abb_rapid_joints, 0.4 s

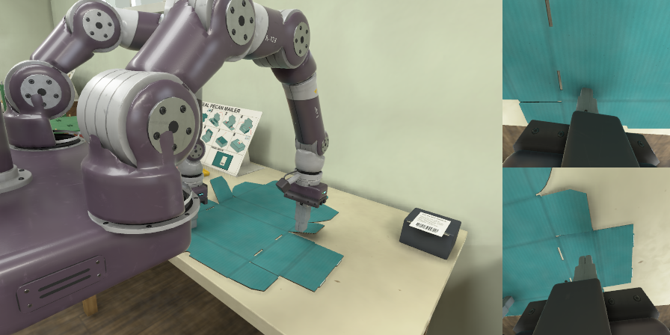R joints -5 44 36 67 1 33 0, 508 -148 65, 0 1 -100, 8 -100 -1, 0. L joints -13 41 36 102 -2 1 9, 359 122 15, 0 0 -100, -10 -99 0, 0. Torso joints 744. Base. Camera -113 -510 451, 71 63 -32, 67 -74 5
T_ROB_R: MoveAbsJ [-5.1,43.9,35.9,66.8,0.6,33.5,0.3], vmax, fine, tool0;
T_ROB_R: g_MoveTo 0.0;
T_ROB_L: MoveAbsJ [-12.6,41.2,36.0,101.8,-1.8,1.2,8.6], vmax, fine, tool0;
T_ROB_L: g_MoveTo 0.0;
Set_torso [743.8];
Set_base [0.0,0.0,0.0];

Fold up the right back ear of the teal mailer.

T_ROB_R: MoveAbsJ [-0.4,63.4,21.0,49.8,-0.2,45.6,-4.6], vmax, fine, tool0;
T_ROB_R: g_MoveTo 5.0;
T_ROB_L: MoveAbsJ [-12.5,40.2,38.7,99.5,-2.6,1.8,9.4], vmax, fine, tool0;
Set_torso [740.1];
Set_base [0.0,-0.1,0.0];
